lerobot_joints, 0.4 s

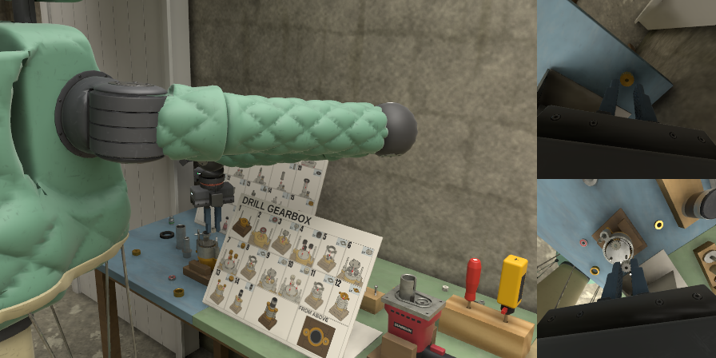R joints 84 35 -109 128 72 -76 39, 529 -39 151, 0 0 -100, 84 -54 0, 15. L joints 69 39 -87 73 -103 75 -39, 912 314 49, 0 0 -100, 96 28 0, 25. Torso joints 744. Base. Camera -545 -954 762, 78 53 -32, 57 -82 1
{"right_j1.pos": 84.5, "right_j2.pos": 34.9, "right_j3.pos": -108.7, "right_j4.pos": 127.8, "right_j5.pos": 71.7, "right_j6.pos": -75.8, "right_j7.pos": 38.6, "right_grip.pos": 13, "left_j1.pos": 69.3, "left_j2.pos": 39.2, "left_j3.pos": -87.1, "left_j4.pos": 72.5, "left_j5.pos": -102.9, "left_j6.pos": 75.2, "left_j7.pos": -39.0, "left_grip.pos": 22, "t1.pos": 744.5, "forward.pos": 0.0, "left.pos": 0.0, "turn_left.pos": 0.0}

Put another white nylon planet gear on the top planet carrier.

{"right_j1.pos": 83.8, "right_j2.pos": 34.8, "right_j3.pos": -109.1, "right_j4.pos": 127.3, "right_j5.pos": 70.8, "right_j6.pos": -75.4, "right_j7.pos": 38.4, "right_grip.pos": 0, "left_j1.pos": 69.3, "left_j2.pos": 39.2, "left_j3.pos": -87.1, "left_j4.pos": 72.5, "left_j5.pos": -102.9, "left_j6.pos": 75.2, "left_j7.pos": -39.0, "left_grip.pos": 22, "t1.pos": 744.3, "forward.pos": 0.0, "left.pos": 0.0, "turn_left.pos": 0.0}
